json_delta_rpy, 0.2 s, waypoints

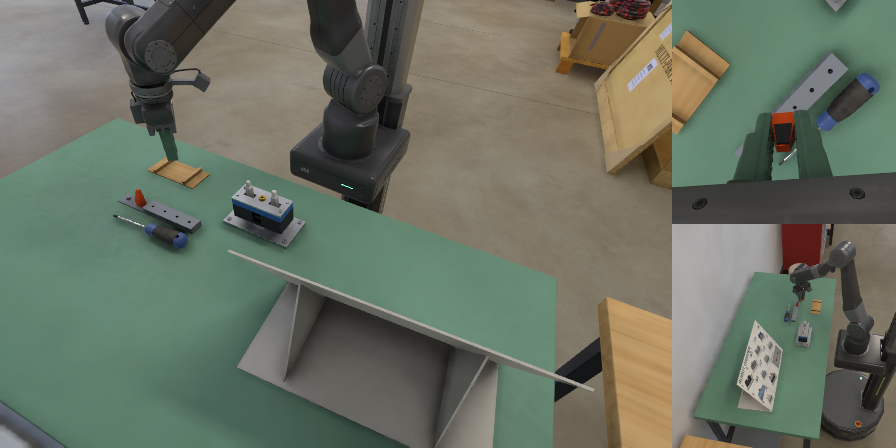R 444 -232 166, 0 -1 -100, 66 75 0, 15. Base. Camera 852 330 612, -64 -28 -71, -46 88 7

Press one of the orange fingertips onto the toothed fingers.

{"arm": {"position": {"x": -18.7, "y": 50.3, "z": 5.4}, "rotation": {"roll": 0.5, "pitch": -0.1, "yaw": -15.5}, "grip": 0.00}, "base": {"forward": -0.1, "left": 0.0, "turn_left": 0.0}}
